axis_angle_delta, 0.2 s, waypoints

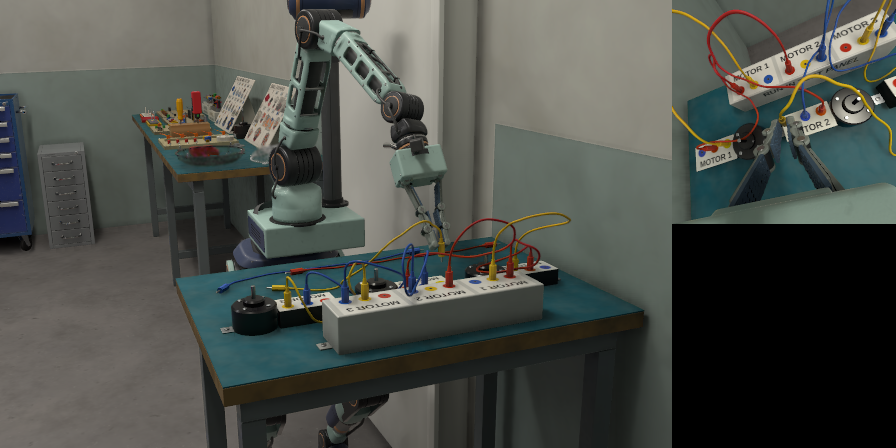R 612 122 937, 55 2 -83, -6 -100 -7, 11. Base. Camera 1827 -480 1333, -92 30 -26, 32 95 -2

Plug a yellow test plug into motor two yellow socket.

position: 1.0 -0.5 -2.9; rotation: -0.53 -0.64 0.55 7.2; gripper: 0.0
base: 0.0 0.0 0.0
